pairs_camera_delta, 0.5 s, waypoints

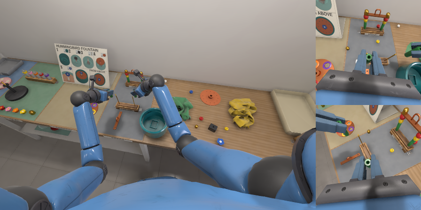R -142 -78 799, -61 14 78, 47 -73 50, 17. L -290 -80 799, 24 -24 94, 95 26 -18, 17. Base. Camera 830, 0 -56 -83

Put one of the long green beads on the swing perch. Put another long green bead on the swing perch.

R: position x=-26 y=-4 z=+20 rotation rx=+0.1 ry=+0.0 rz=+0.1 grip=-17 | L: position x=+12 y=-22 z=+32 rotation rx=+0.1 ry=-0.1 rz=+0.0 grip=-17 | base forward=+0 left=+0 turn_left=+0.0
